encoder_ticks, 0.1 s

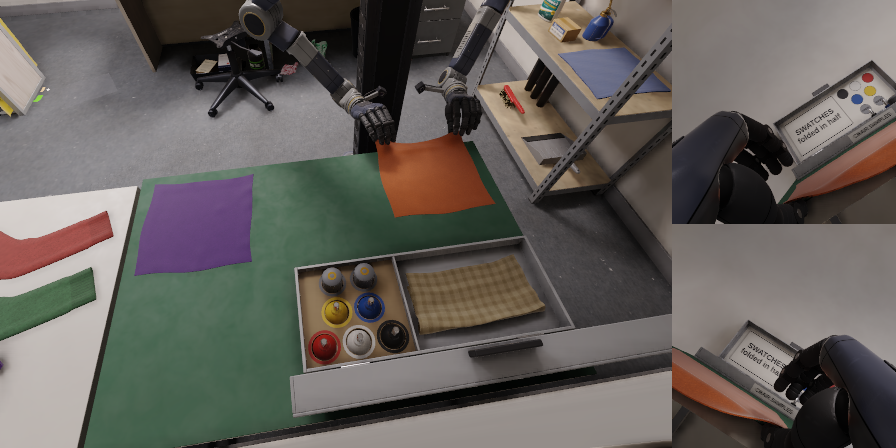R joints -54 -37 -10 81 -134 -71 145, 279 -81 25, 85 25 -47, 45 13 88, 31, tips 15 23 124, 21 69 125, 4 69 125, -12 70 121, -28 72 109. L joints -35 -41 -9 82 30 65 -24, 278 107 25, 86 -21 -47, -46 11 -88, 33, tips 16 -23 124, 21 -71 125, 4 -70 125, -12 -70 122, -28 -72 109. Torso joints 597. Base. Camera 904 -305 638, -53 7 -84, 14 99 -1
1432,1629,1939,2973,526,1241,3692,31,15,23,124,21,69,125,4,69,125,-12,70,121,-28,72,109,1652,1580,1946,2983,2386,2785,1770,33,16,-23,124,21,-71,125,4,-70,125,-12,-70,122,-28,-72,109,597,0,0,2048

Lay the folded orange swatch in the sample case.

1446,1629,1936,2969,514,1243,3700,24,15,27,124,21,64,125,4,64,125,-12,65,121,-28,67,109,1653,1579,1944,2978,2385,2790,1771,26,15,-27,124,21,-67,125,4,-66,125,-12,-65,122,-28,-67,109,596,0,0,2048
